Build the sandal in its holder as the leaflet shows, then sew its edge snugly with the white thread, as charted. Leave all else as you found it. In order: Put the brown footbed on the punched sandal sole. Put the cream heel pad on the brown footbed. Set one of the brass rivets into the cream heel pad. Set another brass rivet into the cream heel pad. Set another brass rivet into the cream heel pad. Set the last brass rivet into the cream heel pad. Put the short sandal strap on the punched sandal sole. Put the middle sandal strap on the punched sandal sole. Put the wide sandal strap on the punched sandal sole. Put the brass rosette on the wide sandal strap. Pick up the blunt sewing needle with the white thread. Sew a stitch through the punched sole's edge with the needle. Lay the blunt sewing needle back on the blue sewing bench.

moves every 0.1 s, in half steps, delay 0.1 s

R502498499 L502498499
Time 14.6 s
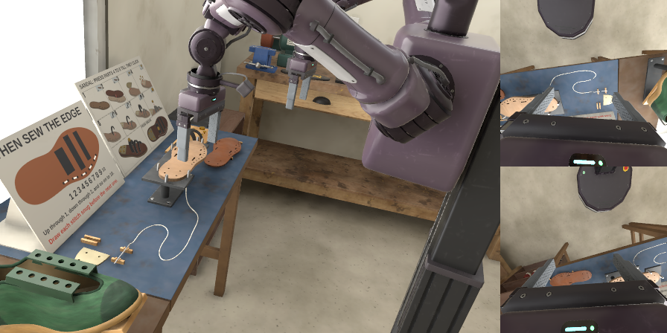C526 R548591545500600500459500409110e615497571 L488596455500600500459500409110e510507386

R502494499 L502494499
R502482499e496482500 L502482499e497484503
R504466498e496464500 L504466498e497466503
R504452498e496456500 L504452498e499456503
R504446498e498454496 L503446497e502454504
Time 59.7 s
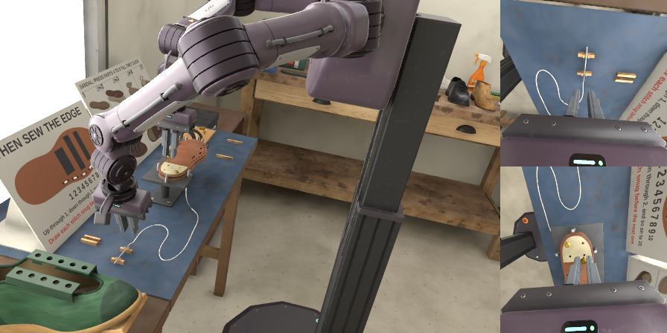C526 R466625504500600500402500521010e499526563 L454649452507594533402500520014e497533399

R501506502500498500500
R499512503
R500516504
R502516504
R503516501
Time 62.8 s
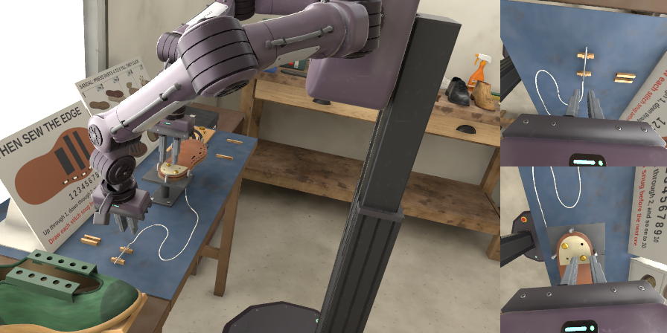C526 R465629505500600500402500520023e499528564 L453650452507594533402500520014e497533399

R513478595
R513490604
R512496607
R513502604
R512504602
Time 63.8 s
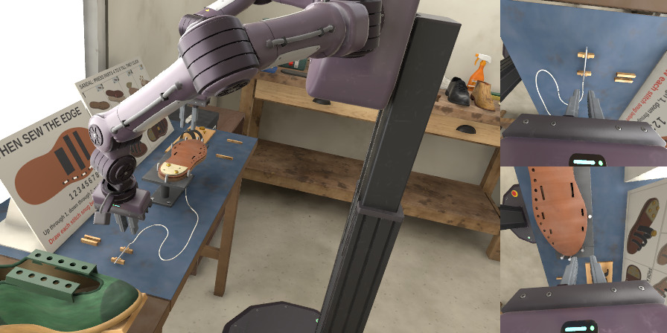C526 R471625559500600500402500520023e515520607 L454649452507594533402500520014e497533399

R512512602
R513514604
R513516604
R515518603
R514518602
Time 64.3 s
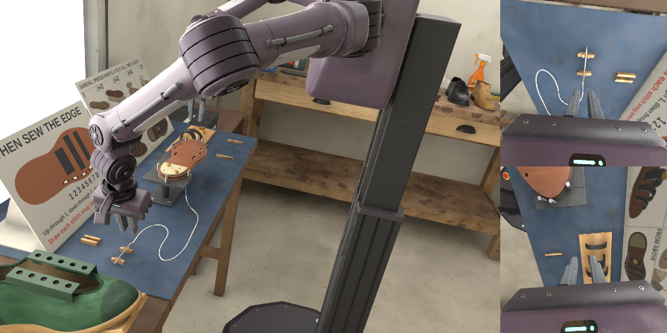C526 R474629588500600500402500520023e528519619 L454649452507594533402500520014e497533399

R512520602
R511524601
R513526600
R512530596
R512534587
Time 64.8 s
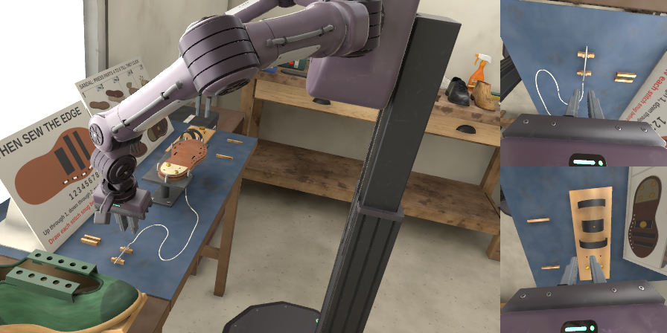C526 R477636616500600500402500520023e537521625 L454649452507594533402500520014e497533399

R509536566
R507534543
R503520521
hold
hold
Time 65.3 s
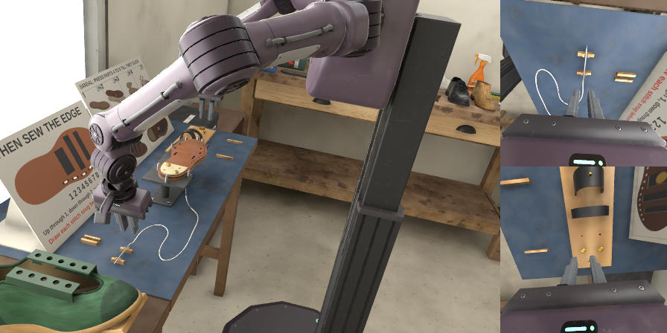C526 R479645632500600500402500520023e537526625 L453649452507594533402500520014e497533399

hold
hold
hold
L504498498
hold
hold
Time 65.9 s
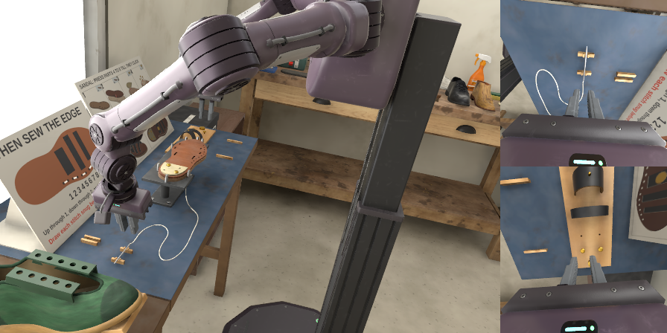C526 R479645632500600500402500520023e537526625 L454649452507594533402500520014e497533399

hold
R504522498 L502500499
R506544499
R504546500
R502536499
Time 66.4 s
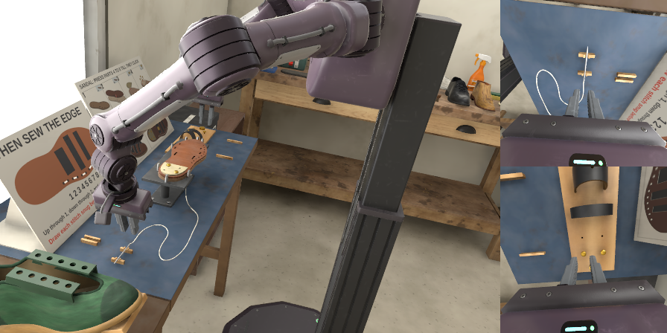C526 R479651632500600500402500520023e535529624 L454649452507594533402500520014e498533399

R504528498
R504522498
R504512498
hold
hold
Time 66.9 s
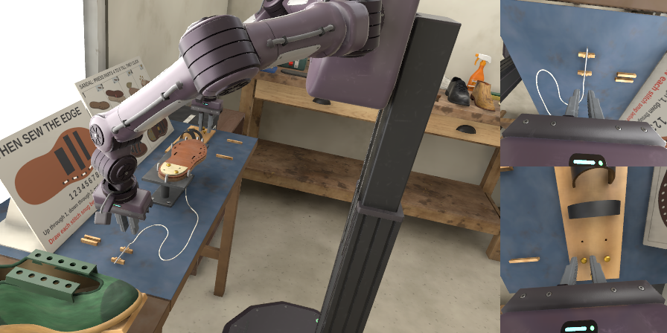C526 R479657631500600500402500520023e533534621 L454649452507594533402500520014e498533399

R502498499500500500478
hold
hold
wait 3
R502496499
R501476497
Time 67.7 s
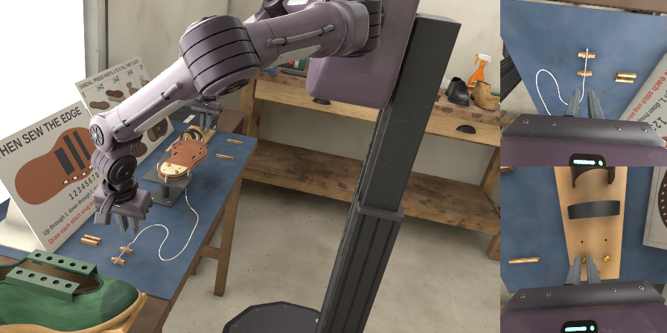C526 R479657631500600500402500520010e533534621 L454649452507594533402500520014e498533399

R502454490e502468508
R503436472
R501430451
R499434432
R500442419
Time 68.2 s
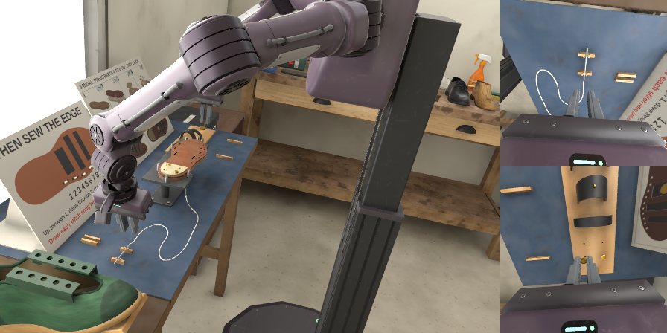C526 R479645625500600500402500520010e536525625 L454649452507594533402500520014e498533399

R498452410
R497460409
R497464404500500500500 L502498499
R499466403
R499470403
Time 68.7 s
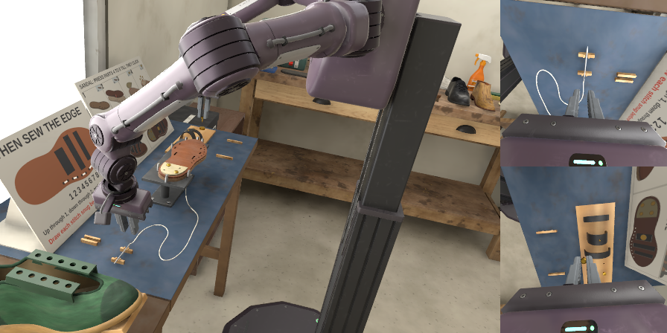C526 R478632601500600500402500520010e535520624 L454649452507594533402500520014e497533399

R498474402
R498478402
R498480402e450492459
R498480402
R498480402
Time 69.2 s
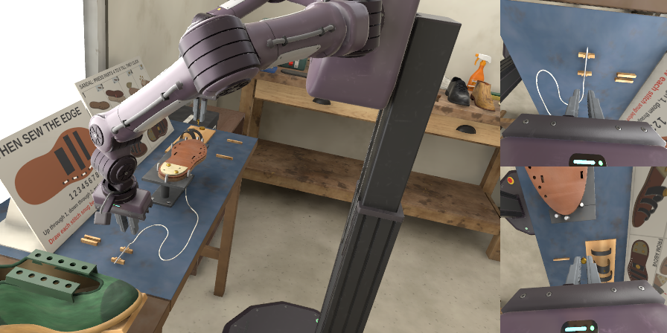C526 R477625574500600500402500520010e525518617 L454649452507594533402500520014e498533399

R500484401
R500486401
R498488402
R497488402
R498490402
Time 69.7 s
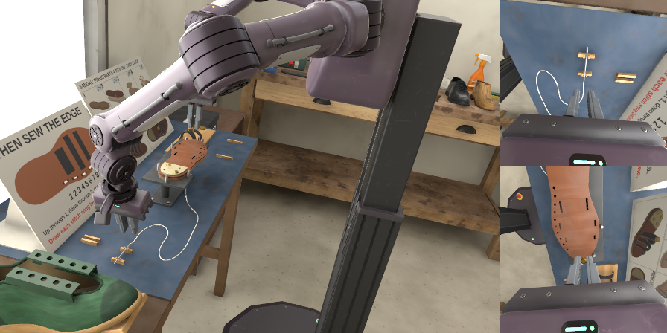C526 R476621546500600500402500520010e512518602 L454649452507594533402500520014e498533399

R500494401
R498496402
R499500403
R498506406
R499512412
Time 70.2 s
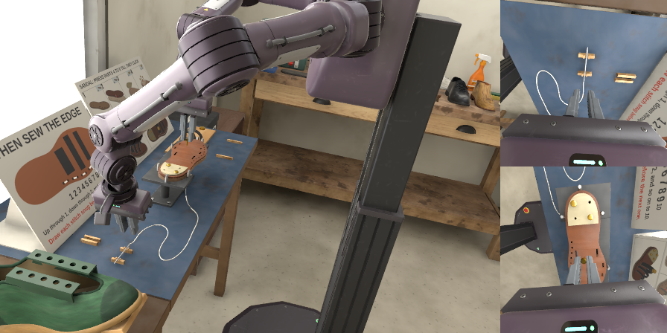C526 R475620519500600500402500520010e502521581 L454649452507594533402500520014e498533399

R501520431
R501524455
R501516479
hold
hold
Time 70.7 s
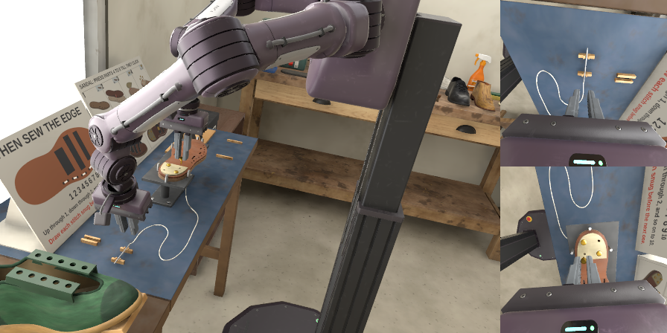C526 R474625502500600500402500520010e499526565 L454650452507594533402500520014e498533399

hold
hold
hold
hold
R502498504
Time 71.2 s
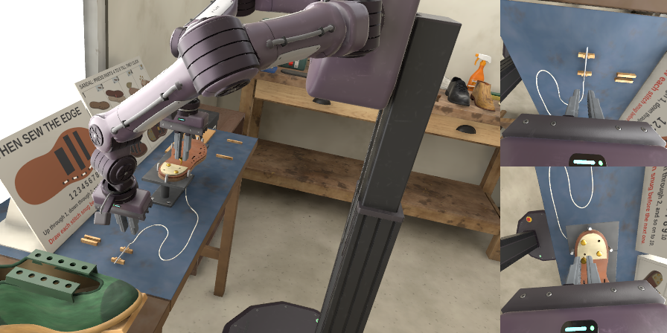C526 R474625502500600500402500520010e499526565 L454649452507594533402500520014e497533399

hold
hold
hold
R502506499
R499512498
R500514500
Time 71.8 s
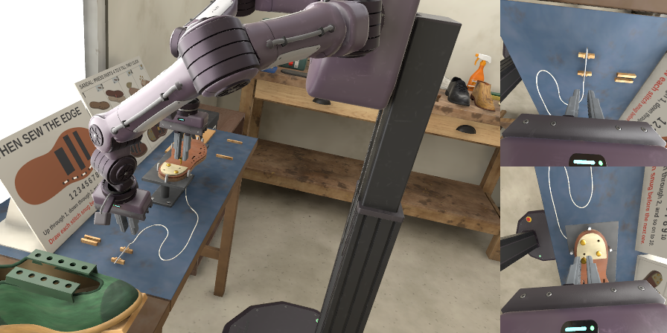C526 R474626502500600500402500520010e499526565 L454649452507594533402500520014e498533399

R503514501
R503518503
R503520503
R503516501
R503514501
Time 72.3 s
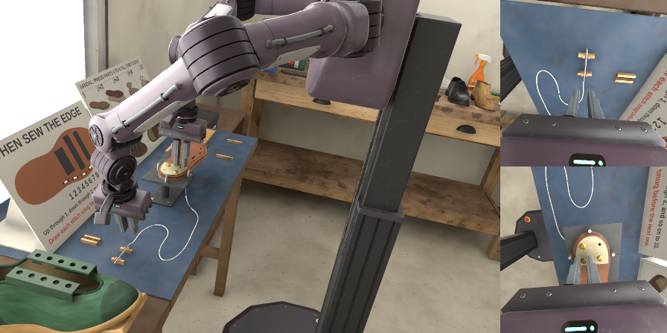C526 R473631502500600500402500520010e499529564 L454649452507594533402500520014e498533399

R503514501
R503518501
R503518501
hold
hold
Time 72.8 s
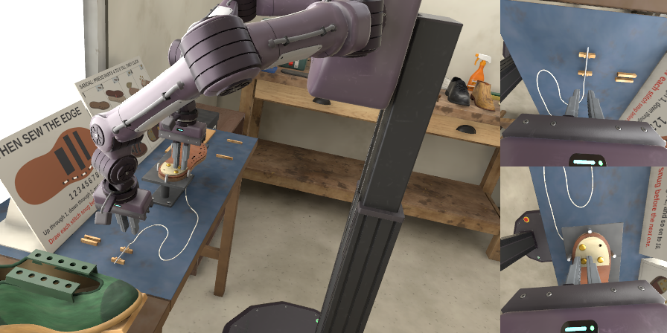C526 R473632502500600500402500520011e499530563 L454649452507594533402500520014e497533399

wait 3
L501498502
hold
hold
R503508501
R503504501500500500512
L501498502
R503502501
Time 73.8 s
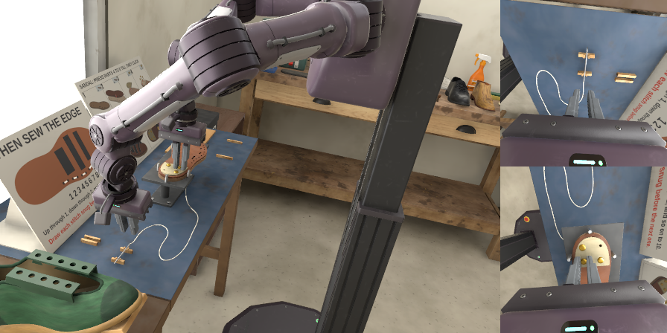C526 R473632502500600501402500520011e499530563 L454650452507594533402500520014e497533399

hold
R503500503
R503482507
R502464519
R501458550
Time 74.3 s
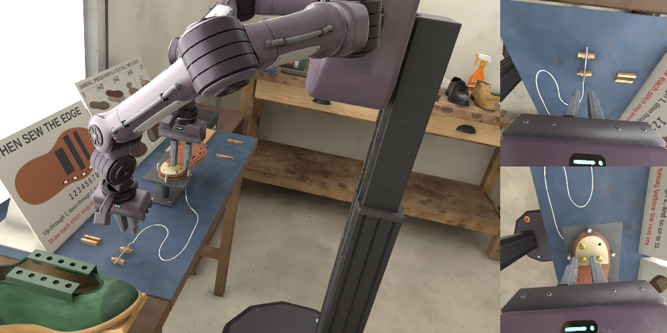C526 R473630503500600500402500520023e499529564 L454649452507594533402500520014e497533399

R502466581
R500478599e512472578
R499490606
R497498607
R497500607
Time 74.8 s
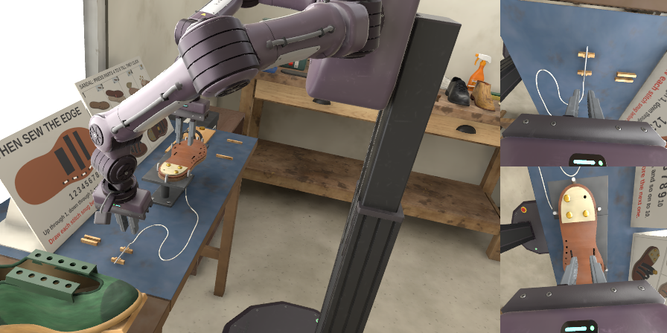C526 R473623527500600500402500520023e502522583 L454649452507594533402500520014e497533399

R499504606
R499506606
R500506608
R500508608
R500510608
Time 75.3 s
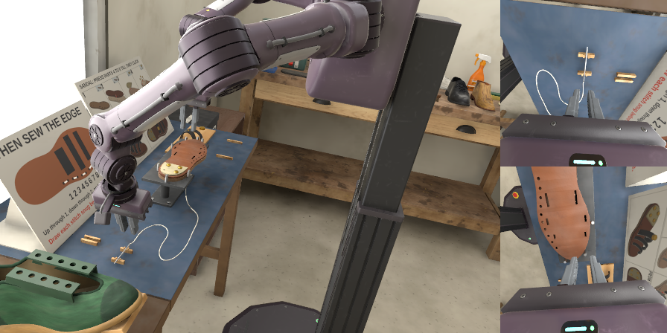C526 R471625556500600500402500520023e513519603 L454649452507594533402500520014e498533399

R497512607
R497514607
R499514606e532498531
R498514605e527498525
R498516605e523502520
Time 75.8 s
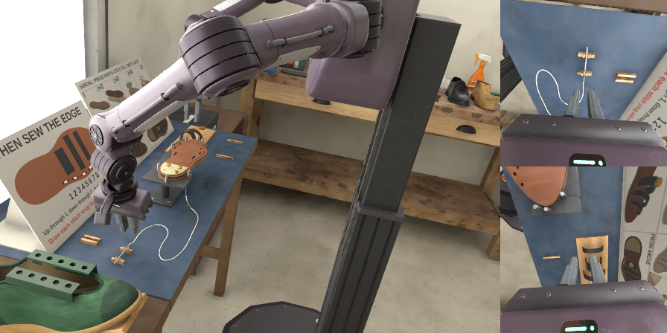C526 R470629585500600500402500520023e524519616 L454649452507594533402500520014e498533399

R499520606
R498520605
R498522605
R499524602
R499530598
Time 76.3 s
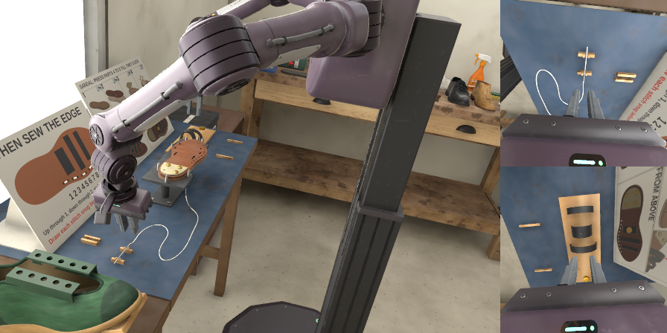C526 R469635615500600500402500520023e530521621 L454649452507594533402500520014e497533399

R498534591
R500536571
R501534544
R500520520
hold
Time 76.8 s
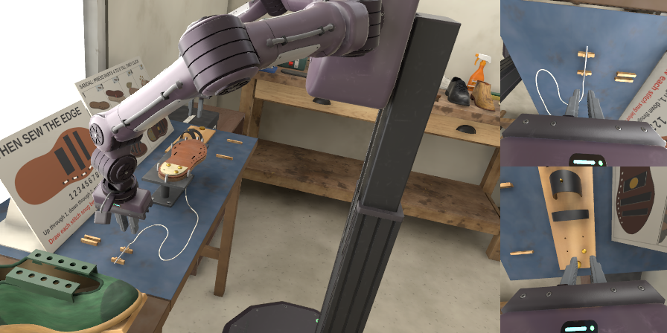C526 R469644634500600500402500520023e528528619 L454649452507594533402500520014e497533399

hold
R504498498
hold
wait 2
R503500497
hold
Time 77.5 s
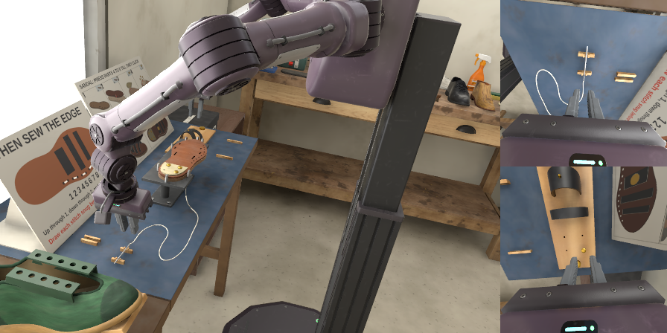C526 R468645634500600500402500520023e528529619 L454649452507594533402500520014e498533399

hold
hold
R502520499
R502542499
R504544498
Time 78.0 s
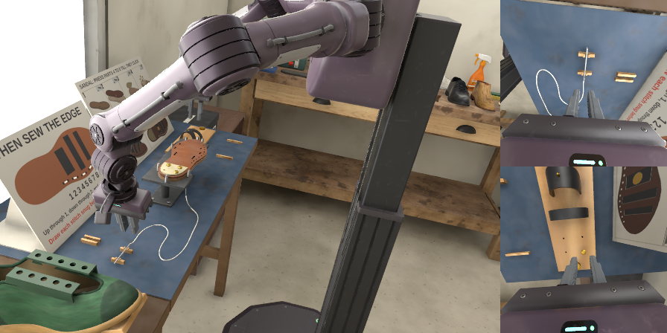C526 R468648634500600500402500520023e527530618 L454649452507594533402500520014e497533399

R502534499
R503528501
R503524501
R504512500
R504502498
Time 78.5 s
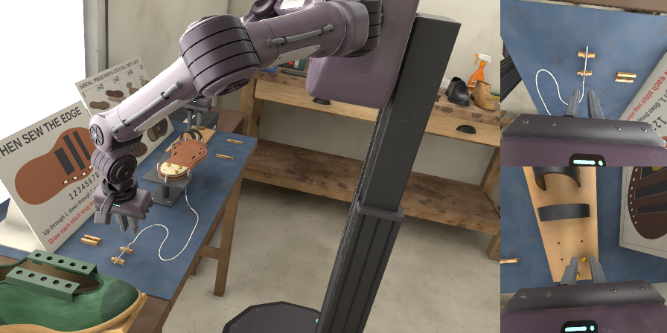C526 R468657634500600500402500520023e524538614 L454649452507594533402500520014e497533399

hold
R502498499500500500478
hold
hold
hold
hold
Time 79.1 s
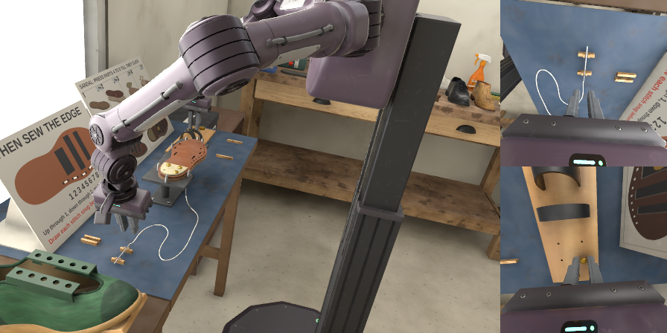C526 R468657634500600500402500520012e524538613 L454649452507594533402500520014e498533399

hold
R504494498
R503474497
R504450489
R504430470
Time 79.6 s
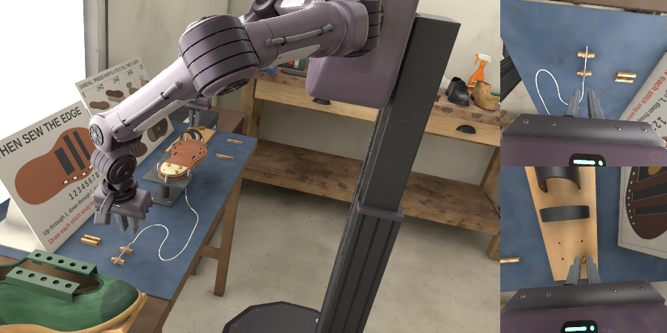C526 R468654633500600500402500520010e525536615 L454649452507594533402500520014e498533399

R502422448
R500428429
R500440414
R500450405
R498456402
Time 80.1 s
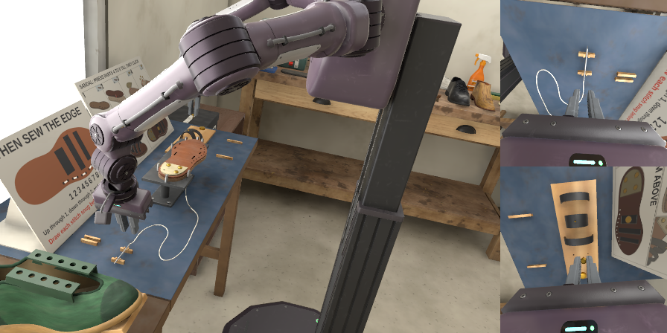C526 R468636616500600500402500520010e529523620 L454649452507594533402500520014e498533399

R500464401
R499468399e472484478
R499470399
R499472397
R500478396
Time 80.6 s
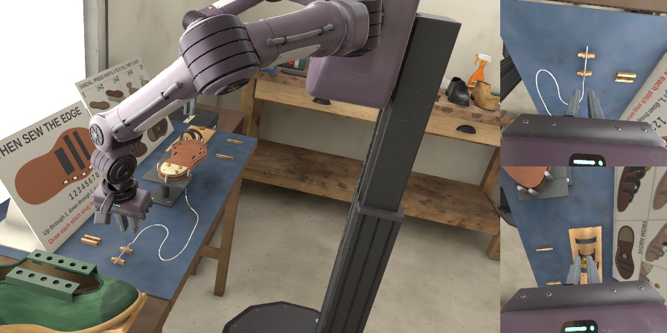C526 R467626588500600500402500520010e525518617 L454649452507594533402500520014e497533399

R500480394
R500482396
R500482396
R500484396
R500488396
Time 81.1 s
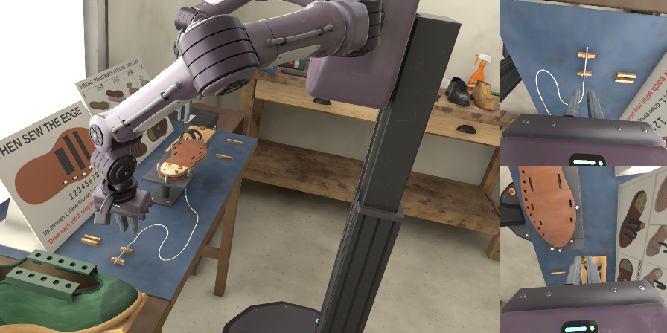C526 R466621559500600500402500520010e515517606 L454649452507594533402500520014e497533399

R500490396
R500490396e461504425
R500492396e464502422
R499496397
R500498394
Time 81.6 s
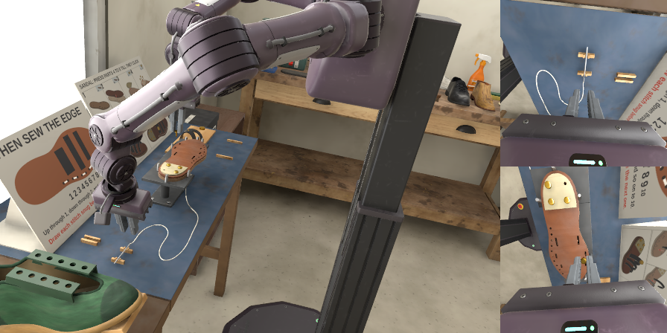C526 R465619529500600501402500520010e504518587 L454649452507594533402500520014e497533399

R500502396
R500508401
R501514407
R501520427
R501524451
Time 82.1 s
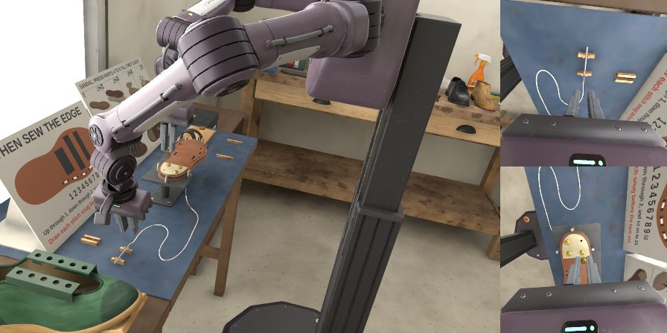C526 R465622502501600501402501520010e499523563 L454649452507594533402500520014e497533399

R501516478
R503506497
hold
R503498503
hold
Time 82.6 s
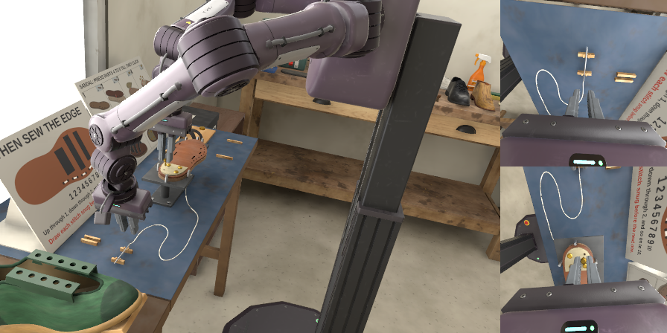C526 R465625497500600500402500520010e499526556 L454649452507594533402500520014e497533399

hold
hold
R502496504 L504498500
hold
L503498501
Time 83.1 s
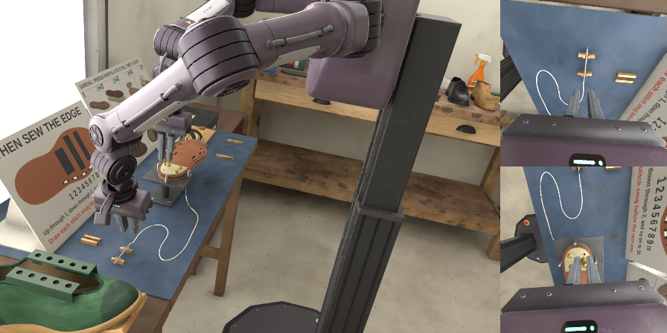C526 R464625497500600500402500520010e499526555 L454649452507594533402500520014e498533399

hold
hold
R501508502
R500514500
R500516500
R501514502
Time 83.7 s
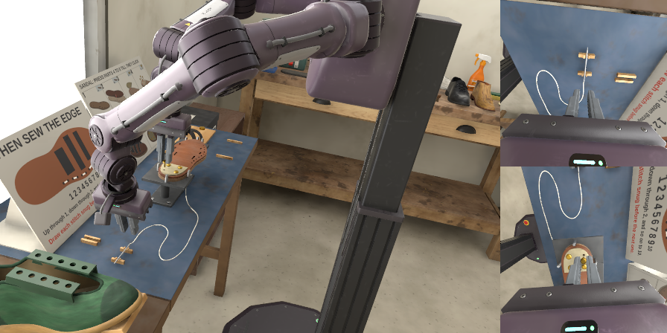C526 R464626497500600500402500520010e499527555 L454650452507594533402500520014e498533399

R503516503
R505520502
R503518503
R503512501
R503512501
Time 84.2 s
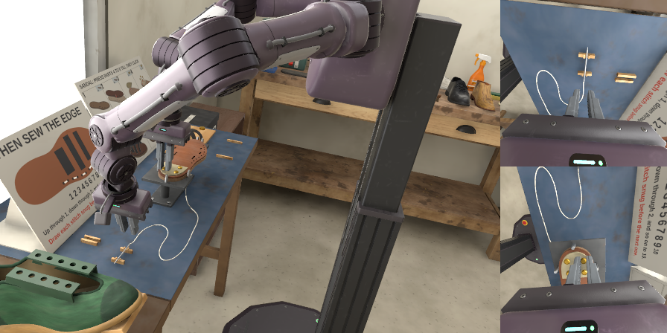C526 R464631497500600500402500520010e499530554 L454649452507594533402500520014e498533399

R503516501
R503516501
hold
hold
hold
hold
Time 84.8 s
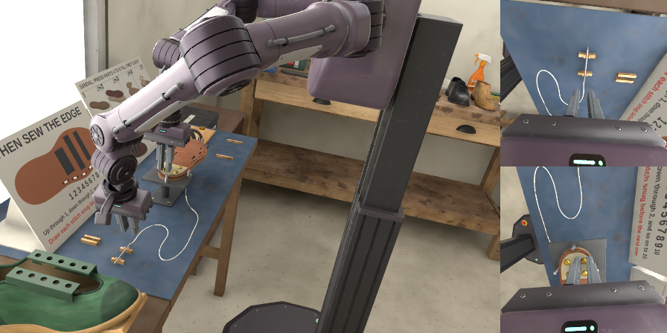C526 R464632497500600500402500520011e500530553 L454649452507594533402500520014e497533399

hold
hold
L499498503
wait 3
R503508501
R503502501498502501512
hold
hold
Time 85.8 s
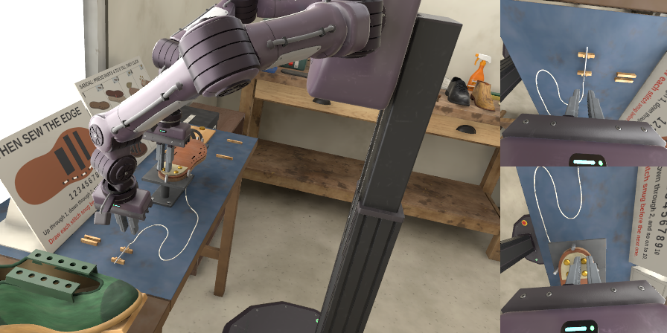C526 R464632497500600500402500521011e500530553 L454650452507594533402500520014e497533399

hold
R503498503
R503482507
R504462518500504500500 L503498501
R503458540500514500500
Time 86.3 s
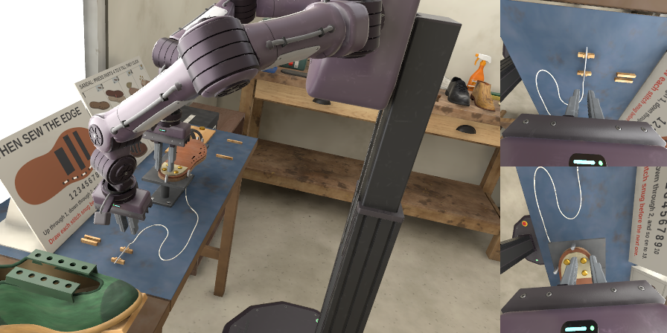C526 R464631497500600500402500521023e499529555 L454649452507594533402500520014e497533399

R504466562500522500500
R504476575500530500500
R503484578500534500500
R504490575500536500500
R504494575500536500500
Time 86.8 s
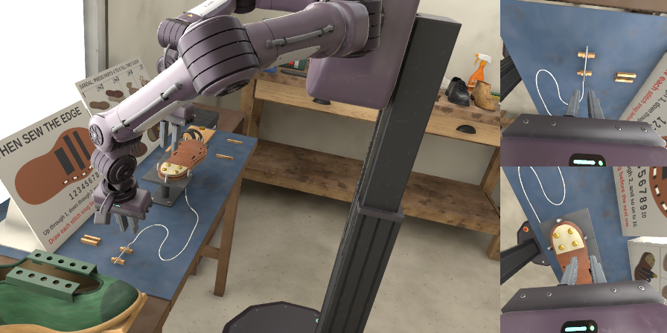C526 R464623513500600500409500542023e500525572 L454649452507594533402500520014e497533399

R504496575500536500500
R503498578500538500503
R503500578500536500500
R503502578500536500505
R503502578500536500500
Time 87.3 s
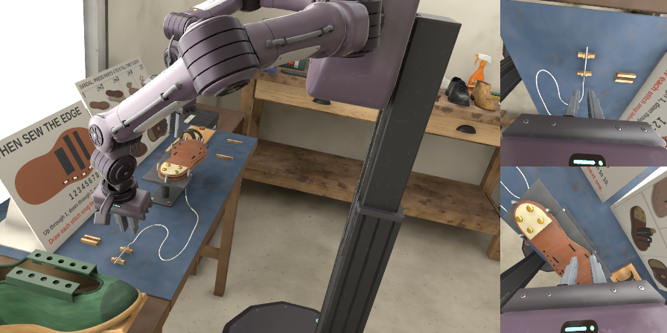C526 R464622534500600500430500571023e505525590 L454649452507594533402500520014e497533399

R502504576502536499500
R502506576500536500500
R504508575500536500500
R504510575500536500500
R502512576500536500500
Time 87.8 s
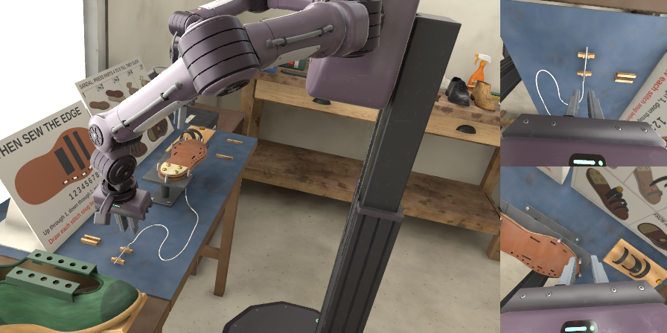C526 R465624555500600500459500591028e513527604 L454649452507594533402500520014e498533399

R502516576500536500500
R504520575500536500500e523506525
R503524573500536500500
R503528569500536500500
R503538563500536500500
